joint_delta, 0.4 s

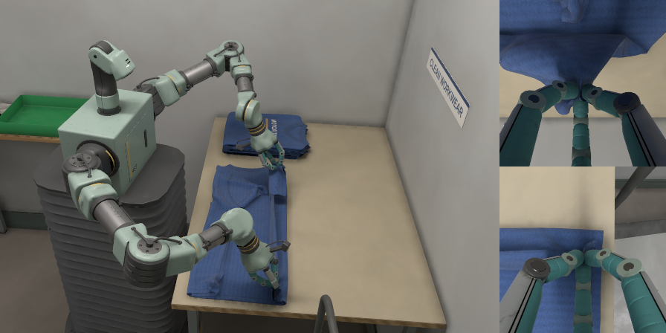R joints 90 45 -102 109 -141 75 -18, 577 -206 865, 46 7 -88, -30 -93 -23, 1, tips 0 -7 147, 7 6 147, -7 5 146. L joints 114 54 -121 128 89 -82 52, 492 276 927, 45 7 -89, -58 78 -23, 3, tips 0 6 147, 10 -7 146, -8 -8 147. Torso joints 317. Base. Camera 680 -1142 1936, -16 80 -58, 97 22 4

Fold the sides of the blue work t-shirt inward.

R485521494546454502536533t500528481i468479471m530482473 L469501482552467488562530t500472481i469518474m532521471 B500500500
